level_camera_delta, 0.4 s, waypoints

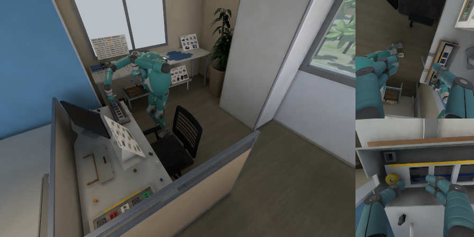R -775 1010 1407, -1 100 0, 53 0 -85, 42, tips 0 -29 145, 12 30 147, -12 31 147. L -405 696 1329, -1 100 -1, -75 -1 -67, 73, tips 0 46 145, 12 -44 147, -12 -44 147. Base. Camera 1815, -2 66 75, 100 3 0

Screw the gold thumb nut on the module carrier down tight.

R497487503500479500488t500505500i500492500m500492500 L500500500500500500501t500501500i500499500m500500500 B500500500
